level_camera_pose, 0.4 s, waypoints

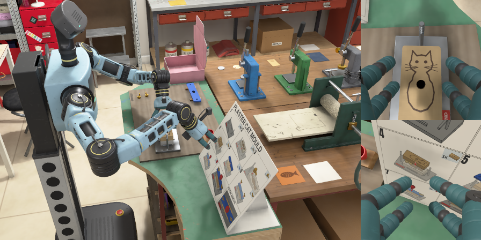R 85 885 1146, 49 82 30, 51 0 -86, 21, tips 19 -18 131, 19 18 131, -19 18 131, -19 -19 131. L -89 965 1360, 8 81 -58, -99 0 -14, 60, tips 19 38 131, 19 -39 131, -19 -37 131, -19 37 131. Base. Camera 1903, -1 57 82, 100 2 0
R521721537549582530551500414021t500500500i500500500m500500500r500500500 L478741590508581442401500486060t500500500i500500500m500500500r500500500 B500500500

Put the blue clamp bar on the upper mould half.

R534711513549582530551500414021t500500499r500499500 L478730590508581442401500486053t500498500i500504500m500501500r500499500
